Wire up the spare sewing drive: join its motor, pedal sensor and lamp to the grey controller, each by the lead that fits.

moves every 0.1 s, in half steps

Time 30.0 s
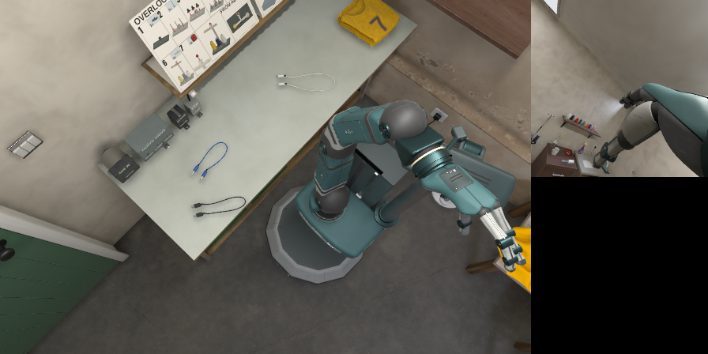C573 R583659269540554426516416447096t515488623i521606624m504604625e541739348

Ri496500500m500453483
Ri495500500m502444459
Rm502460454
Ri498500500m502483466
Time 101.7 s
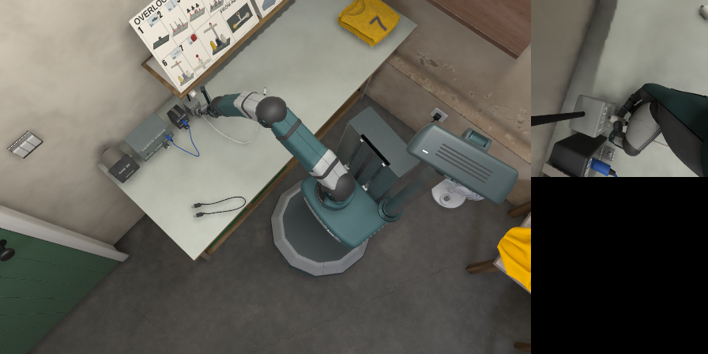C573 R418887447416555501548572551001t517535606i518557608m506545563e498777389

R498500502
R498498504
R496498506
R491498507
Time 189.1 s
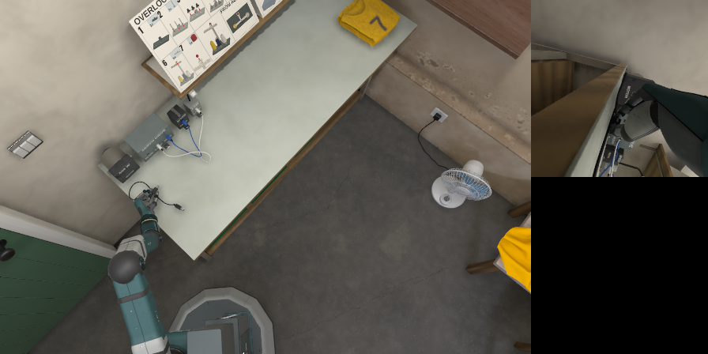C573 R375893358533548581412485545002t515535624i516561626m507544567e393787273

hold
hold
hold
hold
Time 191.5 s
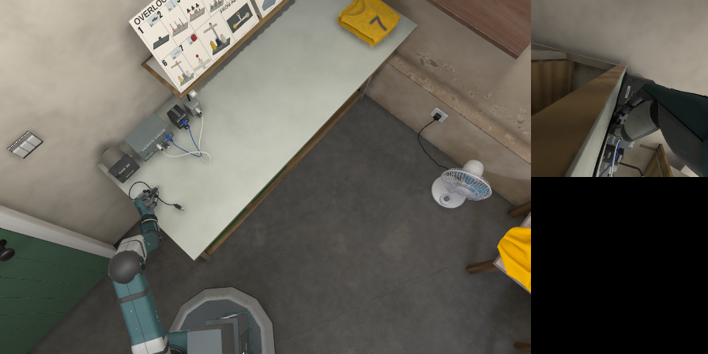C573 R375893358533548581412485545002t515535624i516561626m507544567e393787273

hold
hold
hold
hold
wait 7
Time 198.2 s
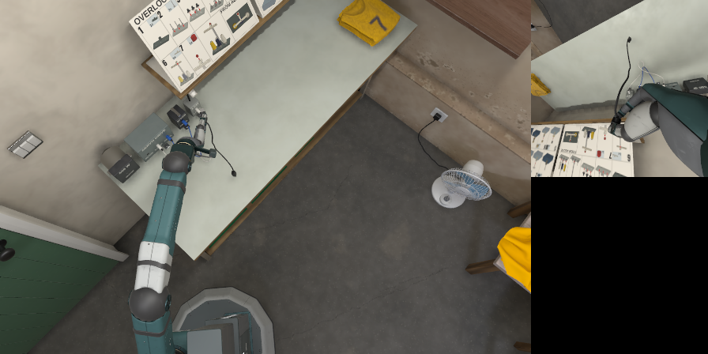C573 R445783388524503597486599500002t515536624i515560626m507545562e421755250

hold
hold
hold
hold
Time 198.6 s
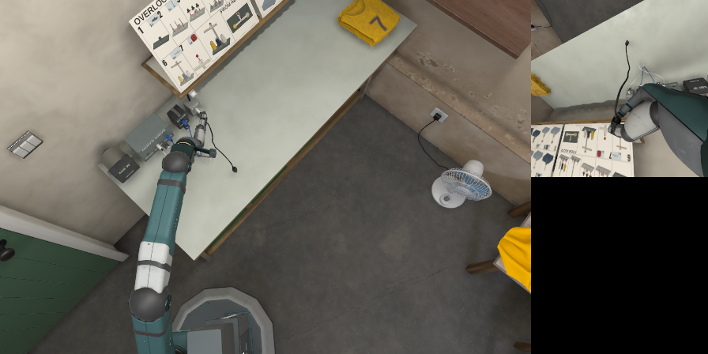C573 R445783388524503597486599500002t515536624i515560626m507545562e421755250

hold
hold
R498512500
R496526498
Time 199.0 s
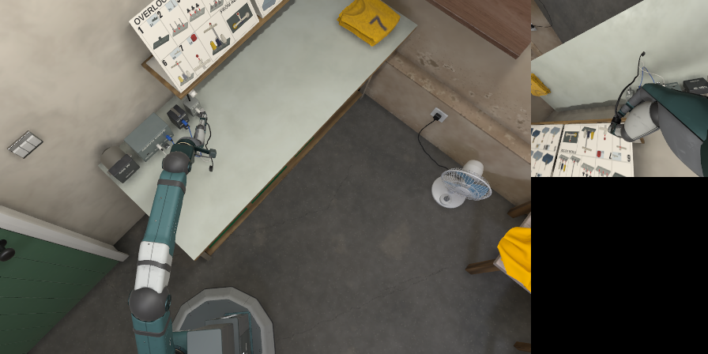C573 R444784388524503597486599500002t515536624i515560626m507545562e421755250

R490544495500498500500
R481562491
R467568481500494500500
R454566472500492498500
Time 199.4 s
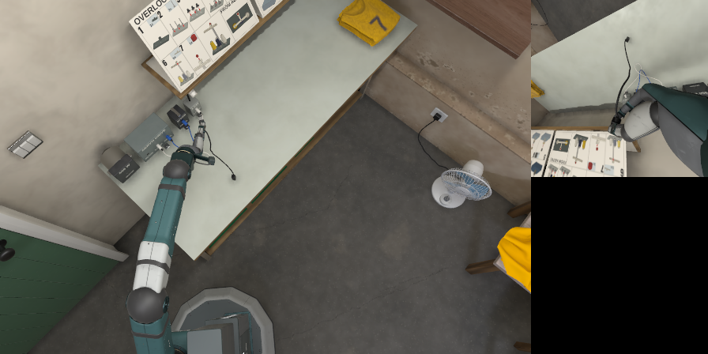C573 R440797385522503598486599500002t515536624i515560626m507545562e419754248

R441560461500490500500
R431550455498490500500
R423548452498488500500
R423550456498488500500
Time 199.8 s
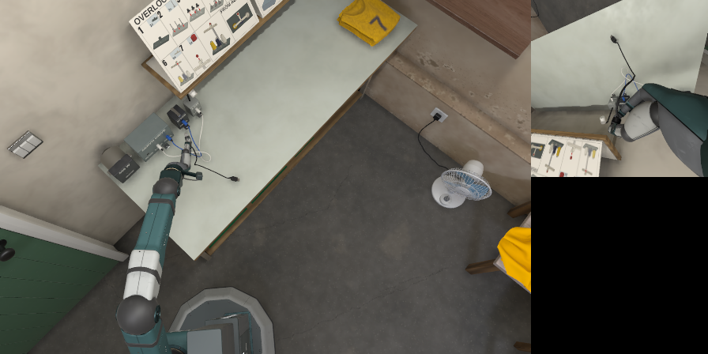C573 R426809376514503599487599499002t515536624i515560626m507545562e415749242

R425556462498486500500
R424562468498486500500t500507498
R426566472498486500500
R428570474500486500500
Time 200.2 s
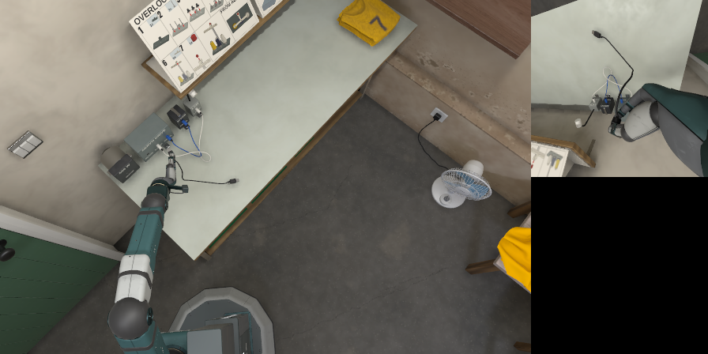C573 R411820369505504600487599497002t514536624i515560626m507545562e411749240

R430574477500486500500
R429574479498486500500
R429576483498486500500
R433578485498488500500i502490497
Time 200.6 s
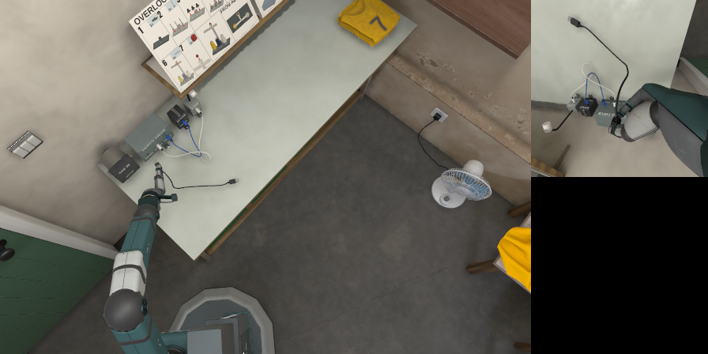C573 R394839364494504600488599495002t514536624i516560626m507545562e407752245

R435580489498488500500i502491497
R434582491500488498500
R436582493500488498500t501508498i501490497
R436582495498488500500i501491497
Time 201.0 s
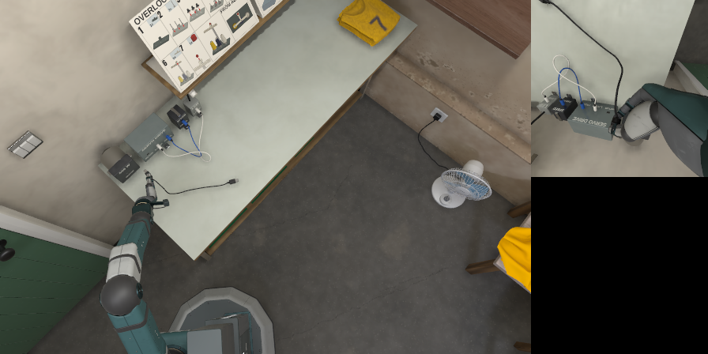C573 R380857363486505599489599494002t514535624i516559625m507545562e401760254

R432580493498488500500t502510497i501489496
R432576493500488500500t502512496i502488495
R434570495500488500500t502514496i502486495
R438562497500490500500t502516495i502485495
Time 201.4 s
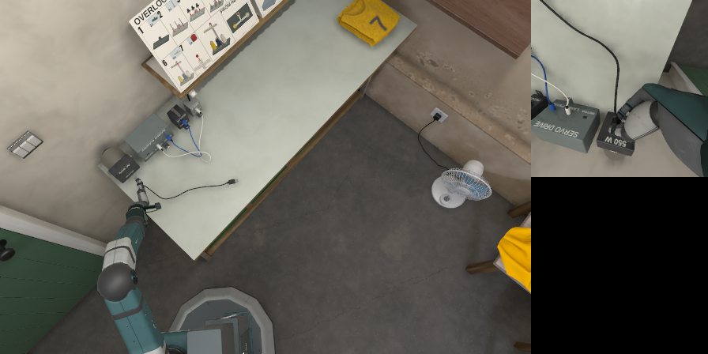C573 R366874362477505597490599492002t514535624i516559625m507545562e393771263

R450548502500492500500t503517494i503484494
R462534505500494500500
R476520504500496500500t503514496i503486495
R488510503t502508498i501491497
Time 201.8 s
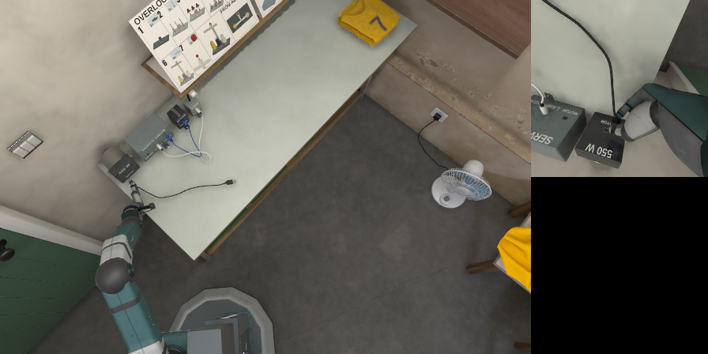C573 R357882363473505596491599492001t514536624i517559625m507545562e388778266

R496504502t502507498i500492497
R498500502
hold
Ri501493498
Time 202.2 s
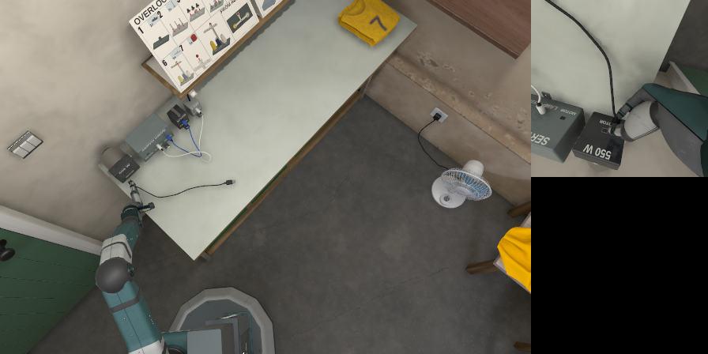C573 R356883363473505596491599492003t514535625i516559625m507545562e388779267

hold
Rt502510497i502492497m500500501
Rt502514495i502486495
Rt502515495i502485495
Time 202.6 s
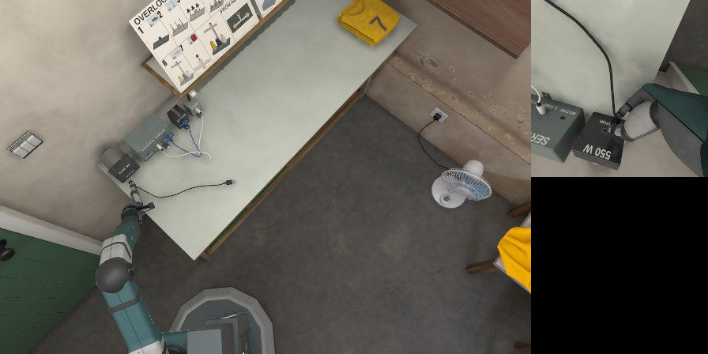C573 R356883363473505596491599492002t514535624i516559625m507545563e388779266

Rt502515495
hold
hold
R502502504
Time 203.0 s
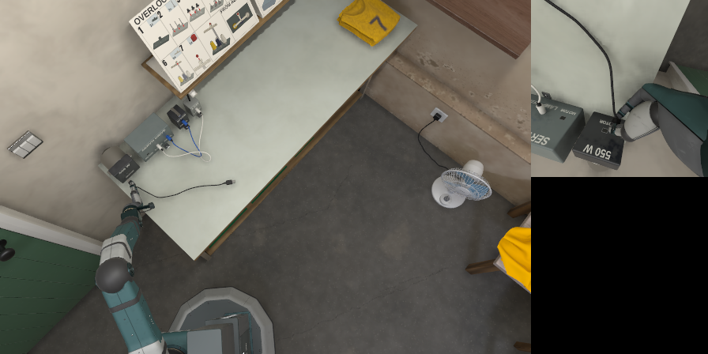C573 R356883363473505596491599492002t514535624i516559625m507545563e388779266

R501504510
R503508518502502500500
R504512522
R504510524502502502500
